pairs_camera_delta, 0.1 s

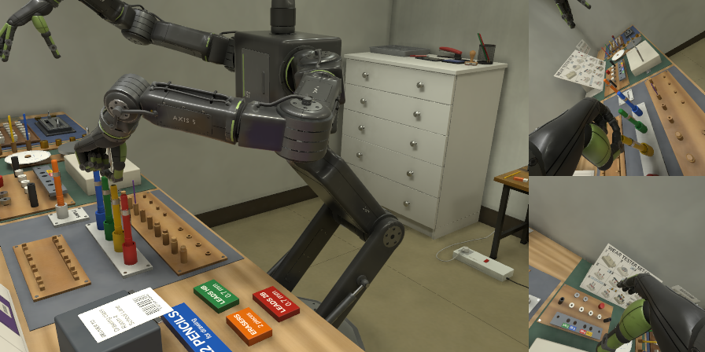R -578 -300 1203, 0 93 36, -90 16 -41, 96, tips 15 -12 123, 21 106 124, 4 106 125, -13 107 122, -28 104 102. L -307 12 963, -6 91 40, 76 30 -58, 0, tips 17 -40 106, 19 -50 107, 7 -45 63, -10 -43 56, -22 -42 51. Base. Camera 505, 0 -93 -36

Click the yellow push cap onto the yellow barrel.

R: position x=+0 y=+1 z=+0 | L: position x=+3 y=+16 z=-3 rotation rx=+0.0 ry=+0.1 rz=-0.2 thumb thumb_x=+1 thumb_y=-7 thumb_z=-4 index index_x=+2 index_y=+6 index_z=-4 middle middle_x=+0 middle_y=+0 middle_z=+0 ring ring_x=-1 ring_y=+0 ring_z=-1 little little_x=+0 little_y=+0 little_z=-1 | base forward=+0 left=+0 turn_left=+0.0
